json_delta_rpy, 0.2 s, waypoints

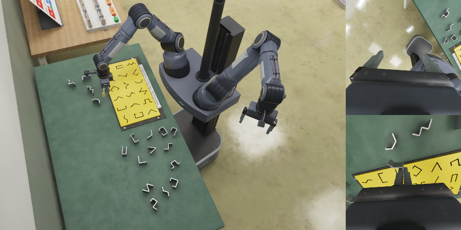R 485 -245 91, 0 0 -100, -40 -92 0, 2. L 151 501 387, 0 0 -100, 47 -88 0, 110. Base. Camera 871 778 1457, -36 -41 -84, -80 60 6

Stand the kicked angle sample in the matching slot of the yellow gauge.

{"right": {"position": {"x": -17.9, "y": 14.0, "z": 0.5}, "rotation": {"roll": 0.0, "pitch": 0.1, "yaw": -9.9}, "grip": 0.00}, "left": {"position": {"x": 0.1, "y": -0.5, "z": 0.0}, "rotation": {"roll": -0.2, "pitch": 0.0, "yaw": -0.7}}, "base": {"forward": 0.5, "left": -0.2, "turn_left": 0.0}}
